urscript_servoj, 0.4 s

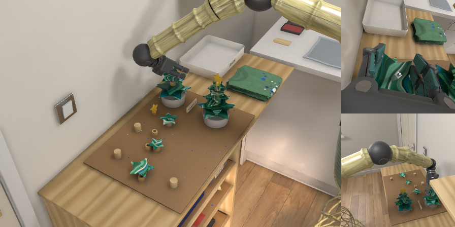R joints 107 -3 26 58 117 91 144, 900 -162 161, -17 -73 -66, -97 23 0, 66. Torso joints 804. Camera 98 1034 1151, 44 -62 -65, -83 -56 -3
servoj([1.8651, -0.0546, 0.4489, 1.0174, 2.0385, 1.5939, 2.5078])
rq_move(104)
set_torso([0.804])

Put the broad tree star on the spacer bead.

servoj([1.8341, -0.0573, 0.4461, 1.0057, 2.0313, 1.5721, 2.5251])
rq_move(70)
